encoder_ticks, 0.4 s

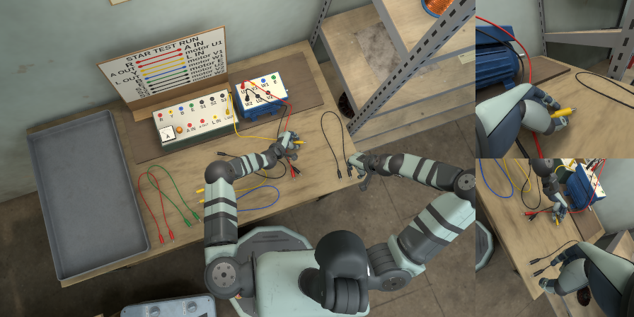R joints 142 35 5 128 16 1 -54, 383 -257 971, -29 -16 -94, 81 49 -33, 17, tips 13 19 104, 12 60 105, 6 36 62, -8 34 55. L joints 80 4 37 72 -15 22 -9, 545 -89 832, -2 -71 -70, -100 3 0, 9, tips 13 -25 104, 13 -55 105, 6 -37 53, -8 -36 47. Torso joints 815. Base. Camera 141 171 2268, 24 -1 -97, -6 -100 0
3669,2445,2107,3510,2228,2057,1437,17,13,19,104,12,60,105,6,36,62,-8,34,55,2957,2092,2466,2867,1879,2302,1951,9,13,-25,104,13,-55,105,6,-37,53,-8,-36,47,815,0,0,2048

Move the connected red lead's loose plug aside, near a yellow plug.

3669,2445,2107,3510,2228,2057,1437,17,13,19,104,12,61,105,6,36,63,-8,35,55,2971,2100,2466,2889,1880,2308,1950,16,13,-19,104,13,-60,105,6,-36,61,-8,-34,54,815,0,0,2048
